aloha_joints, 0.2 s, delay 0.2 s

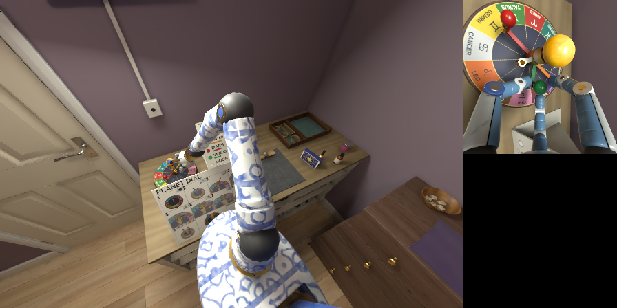R joints 20 42 27 115 -12 -5 40, 605 89 110, 51 29 -81, 77 -58 28, 32, tips 0 -24 146, 21 12 147, -21 12 146. Torso joints 588. Base. Camera 8 112 808, 56 -33 -76, -50 -87 0
[0.350, 0.741, 0.476, 2.005, -0.214, -0.094, 0.703, 0.22, 0.000, -0.024, 0.146, 0.021, 0.012, 0.147, -0.021, 0.012, 0.146, 0.588, 0.000, 0.000, 0.000]

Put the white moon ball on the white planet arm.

[0.474, 0.688, 0.531, 2.059, -0.254, -0.033, 0.675, 0.18, 0.000, -0.021, 0.145, 0.016, 0.009, 0.145, -0.017, 0.009, 0.144, 0.588, 0.000, 0.000, 0.000]
